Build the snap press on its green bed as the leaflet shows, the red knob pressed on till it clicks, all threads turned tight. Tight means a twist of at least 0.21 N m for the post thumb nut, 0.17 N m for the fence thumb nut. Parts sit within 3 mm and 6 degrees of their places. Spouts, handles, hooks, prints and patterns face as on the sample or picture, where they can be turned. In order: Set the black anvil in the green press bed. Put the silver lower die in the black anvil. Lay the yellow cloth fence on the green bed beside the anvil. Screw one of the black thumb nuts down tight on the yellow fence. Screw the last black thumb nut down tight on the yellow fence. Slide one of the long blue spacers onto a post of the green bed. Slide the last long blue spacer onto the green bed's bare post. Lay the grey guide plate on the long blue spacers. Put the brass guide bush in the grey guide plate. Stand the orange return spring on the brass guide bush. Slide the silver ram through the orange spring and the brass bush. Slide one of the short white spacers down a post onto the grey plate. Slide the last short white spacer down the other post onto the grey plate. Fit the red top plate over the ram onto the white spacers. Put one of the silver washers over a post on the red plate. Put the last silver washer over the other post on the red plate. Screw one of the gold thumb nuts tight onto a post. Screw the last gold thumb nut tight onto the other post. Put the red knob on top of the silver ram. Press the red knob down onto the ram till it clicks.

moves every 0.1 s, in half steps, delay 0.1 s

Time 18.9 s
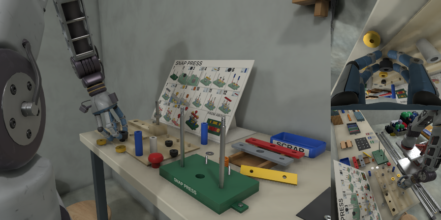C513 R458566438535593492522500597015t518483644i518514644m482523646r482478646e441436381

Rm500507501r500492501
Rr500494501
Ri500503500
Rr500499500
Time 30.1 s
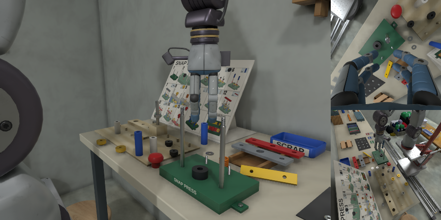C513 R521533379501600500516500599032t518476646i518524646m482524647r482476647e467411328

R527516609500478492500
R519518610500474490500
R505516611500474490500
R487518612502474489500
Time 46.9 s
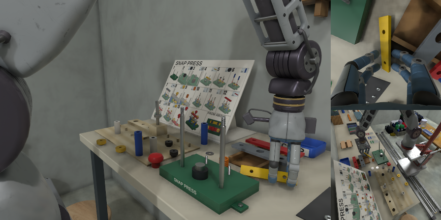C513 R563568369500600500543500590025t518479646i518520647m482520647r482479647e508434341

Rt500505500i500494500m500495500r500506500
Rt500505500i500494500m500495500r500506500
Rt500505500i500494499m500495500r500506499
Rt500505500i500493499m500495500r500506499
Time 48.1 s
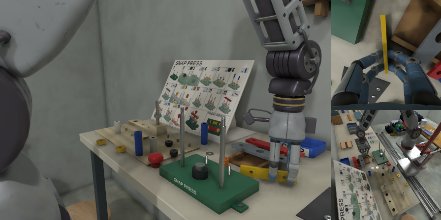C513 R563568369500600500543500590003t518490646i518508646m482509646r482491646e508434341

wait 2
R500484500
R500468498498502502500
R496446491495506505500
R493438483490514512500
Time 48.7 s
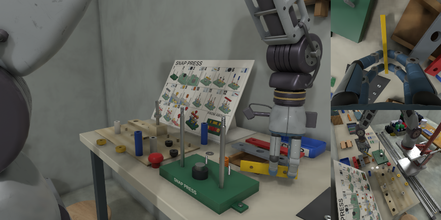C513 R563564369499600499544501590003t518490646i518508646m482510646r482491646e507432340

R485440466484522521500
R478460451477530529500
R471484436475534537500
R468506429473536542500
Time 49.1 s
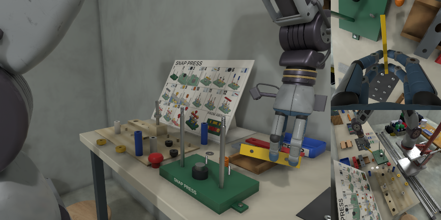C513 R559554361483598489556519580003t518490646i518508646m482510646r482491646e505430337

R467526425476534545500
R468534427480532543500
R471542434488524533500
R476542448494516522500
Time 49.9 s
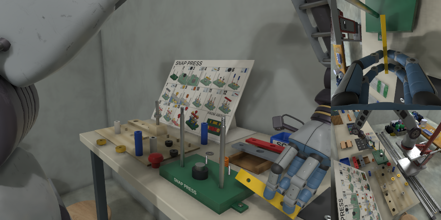C513 R549565341445582483562554557003t518490646i518508646m482510646r482491646e522443332

hold
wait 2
R500502502
R500506500
R500508500
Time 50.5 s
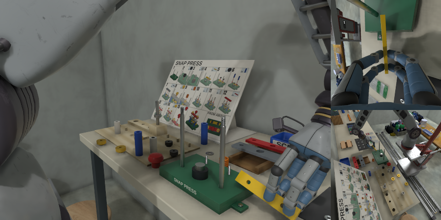C513 R549566340445582483562554557003t518490646i518508646m482510646r482491646e523444332

hold
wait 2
Rt500507497i500491496m500492497r500510496
R500498500t500501500i500499500m500499500r500501500
R502496502t500499500i500501500m500501500r500499500
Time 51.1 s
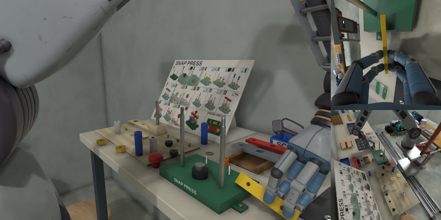C513 R549567340445582483562554557003t518490646i518508646m482510646r482491646e523444332

R505496503
R507496505t500499499i500500499m500500499r500500499
R507496505i500501500m500501500r500499500
R507494505t500495500i500505500m500505500r500495500
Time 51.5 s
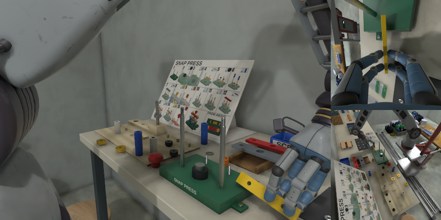C513 R550566341445582483562553557007t518488647i518511646m482511646r482489646e523444333

R505496505t500492500i500511500m500510500r500490500
R505496505t500491500i500511500m500511500r500489500
R507496505t500494500m500507500
R505490503502502498500r500496500
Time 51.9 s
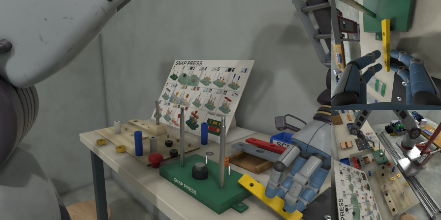C513 R551565342445582483562554557023t518480646i518519646m482519646r482481646e523445333

R503486504505502495500
R498480502511504486500
R498478502518504476500
R492478502523506469500
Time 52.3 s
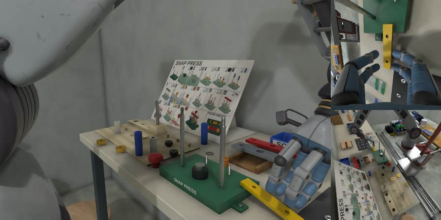C513 R552563343449585486565549558029t518477646i518523646m482522646r482477646e521442332

R491482504525508469500
R485484505526508466500
R483488505526508466500
R480492504523506469500
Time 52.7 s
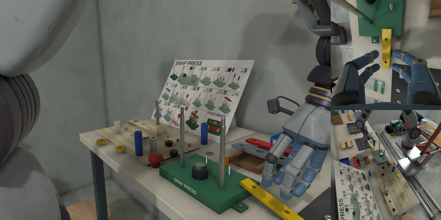C513 R550559344468595503576524561029t518477646i518523646m482523646r482477646e509430325

R483496505520506476500
R483498505513504483500
R489500504
R494500503502500498500
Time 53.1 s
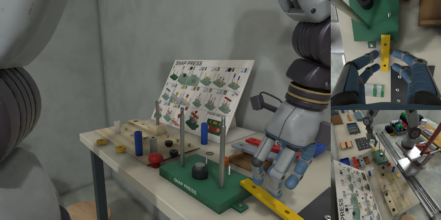C513 R547558345486597517581501559029t518477646i518523646m482523646r482477646e499423321

hold
hold
hold
hold
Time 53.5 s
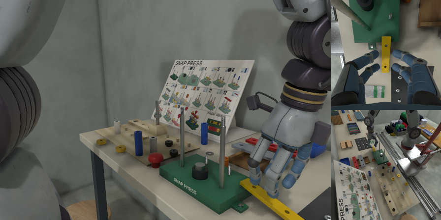C513 R546558346487597518581500559029t518477646i518523646m482523646r482477646e498422321

R500512498500504500500
R499526496500508500500
R499538496502510498500
R500540500502510498500
R498536502
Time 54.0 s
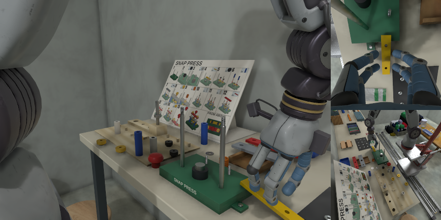C513 R546562345488597519583500556029t518477646i518523646m482523646r482477646e501424321

R499524504
R498512502
hold
hold
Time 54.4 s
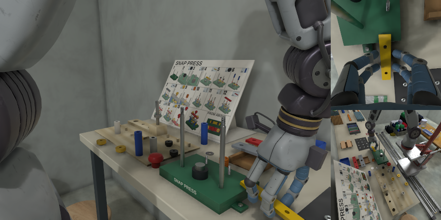C513 R546568346489598519585499553029t518477646i518523646m482523646r482477646e504426322

hold
Rt500503500i500497500m500498500r500503500
Rt500504500i500496500m500496500r500504500
Rt500504500i500496500r500504500
Rt500504500i500496500m500496500r500504500
Rt500504500i500495500m500496500r500504500
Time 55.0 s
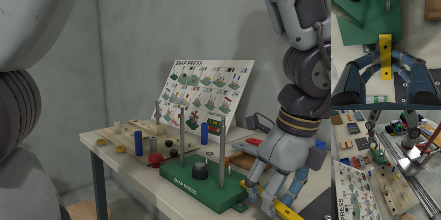C513 R546568346489598519585499553023t518481646i518520646m482520646r482480646e504426322

Rt501500500i500499500m500501500r500500501
Rt500507497i500489496m500490496r500510496
Rt500515493i500478490m500479491r500522490
Rt500521491i500471486m500472487r500529486
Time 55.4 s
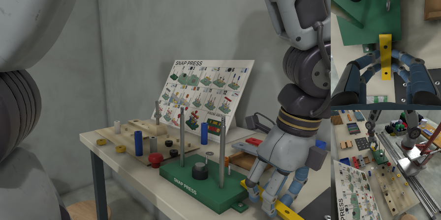C513 R546568346489598519585499553020t518482646i518518646m482518646r482482646e504426322

Rr500527487
hold
hold
R499486504
R498472511
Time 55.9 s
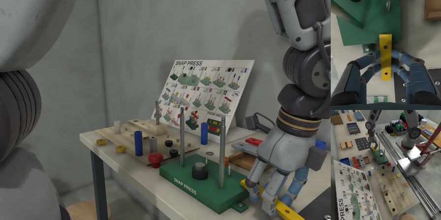C513 R546568346489598519585499553018t519484646i518517646m482517645r482483646e504426322

R496460531498500498500
R492460552493498497500
R485460578489496494500
R481466593484494491500
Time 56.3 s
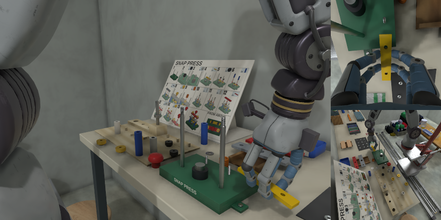C513 R545561352490598517584499554018t519484646i518517646m482517645r482483646e499423324

R472470597482494489500
R462474587484494491500
R449478565486496492500
R441484544489496494500
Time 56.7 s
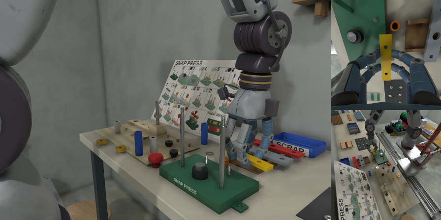C513 R541556367495600507582500557018t519484646i518517646m482517645r482483646e490420334

R444502525493498495500
R456518515
R475526507
R488522502
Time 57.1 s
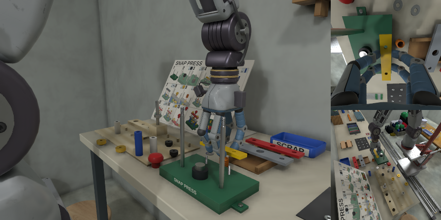C513 R530555376500600500581500559018t519484646i518517646m482517645r482483646e483419338

hold
R500504500
R500500500
hold
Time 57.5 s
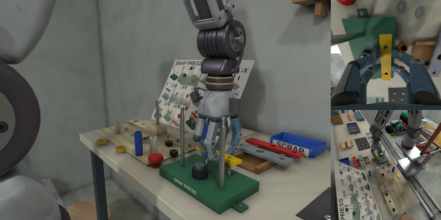C513 R528558376499600500581500559018t519484646i518517646m482517645r482483646e484419339

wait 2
R500502500
R502506500500498498500
R502510500
R500512500500496500500
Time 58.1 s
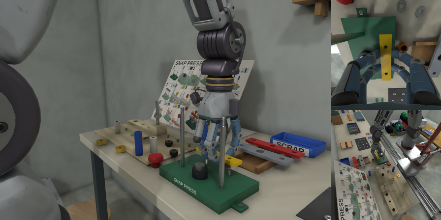C513 R528558376500600500581500559018t519484646i518517646m482517645r482483646e484420340

R500512500
R500512500
R500512500
R500512500
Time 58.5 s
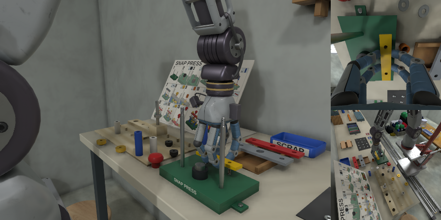C513 R528561376500600500580500560018t519484646i518517646m482517645r482483646e486421341

R500512500
R500512500
R500512500
R500512500
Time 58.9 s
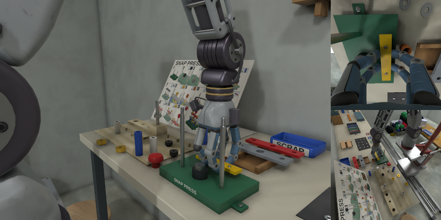C513 R528563376500600500580500560018t519484646i518517646m482517645r482483646e487422342

R500510500
R500500500
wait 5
Rt500517492i501475488m501476489r501524489
R500498500t500508497i500488496m500489496r500511496
Rt500499500i500500501m500500501r500500501
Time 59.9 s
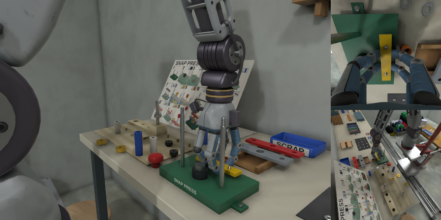C513 R528564376500600500580500560018t519484646i518517646m482517645r482483646e488422343

Ri500501500m500501500r500499500
hold
Rt500500499i500500499m500500499r500500499
Rt500499500i500501500m500501500r500499500
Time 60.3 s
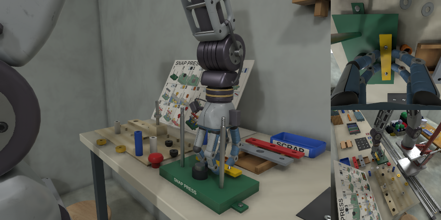C513 R528564376500600500580500560022t519481646i518520646m482519646r482481646e488422343

Rt500497500i500503500m500503500r500497500
Rt500497500
R500494502
R500480502t500496500i500503500m500504500r500496500
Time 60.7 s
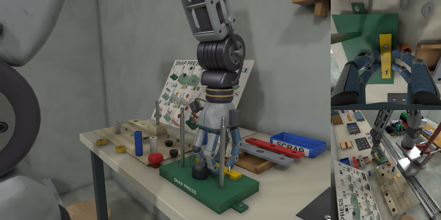C513 R528564376500600500580500560028t519478646i518522646m482522646r482479646e488422343

R501462506i500503500
R501446518500498498500
R503444538498494498500
R503458560498486498500
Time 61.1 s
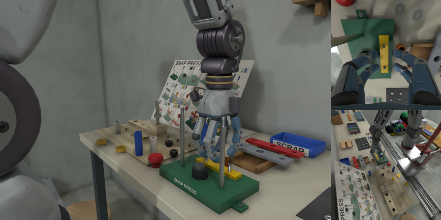C513 R529556379500600500579500561034t519475646i518525646m482525646r482475646e484420340

R499480580495476497500m500500501
R482494595495464495500
R461500603493456493500
R442500601494452491500
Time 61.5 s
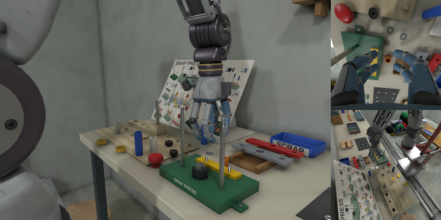C513 R527552395503600497566500575034t519475646i518525646m482526647r482475646e481421346

R428502593494452489500
R423504588496456491500
R426510581497464493500
R439520567499476496500
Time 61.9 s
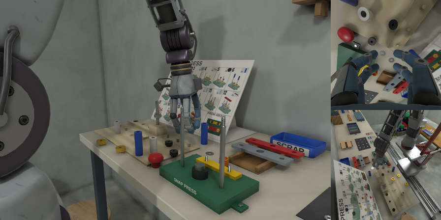C513 R515552412511599495542500591034t519475646i518525646m482525647r482475646e474423356

R456528549500488498500
R477530527
R490524510
hold
